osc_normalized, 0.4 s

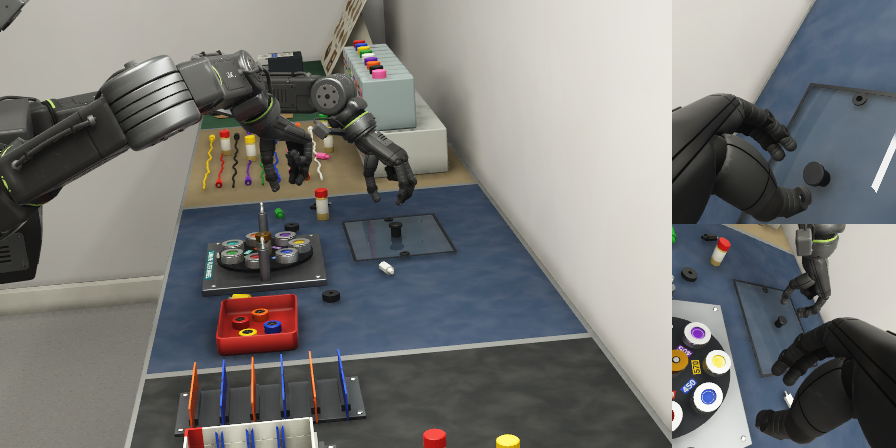R 503 -64 163, 0 0 -100, 84 55 0, 31, tips 12 18 105, 20 61 105, 5 61 105, -8 34 55, -18 33 50. L 705 69 75, 0 0 -100, -78 63 1, 31, tips 12 -18 104, 20 -61 105, 5 -61 105, -8 -34 55, -18 -33 50. Base. Camera 200 -1726 604, 21 93 -29, 97 -24 -7

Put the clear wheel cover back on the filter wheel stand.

[0.000, 0.000, 0.000, 0.000, 0.000, 0.000, 0.26, 0.000, 0.000, 0.000, 0.000, 0.000, 0.000, 0.000, 0.000, 0.000, 0.000, 0.000, 0.000, 0.000, 0.000, 0.000, 0.027, -0.013, -0.091, 0.000, 0.000, 0.000, 0.22, 0.000, 0.000, 0.000, 0.000, 0.000, 0.000, 0.000, 0.000, 0.000, 0.000, 0.000, 0.000, 0.000, 0.000, 0.000, 0.000, 0.000, 0.000]
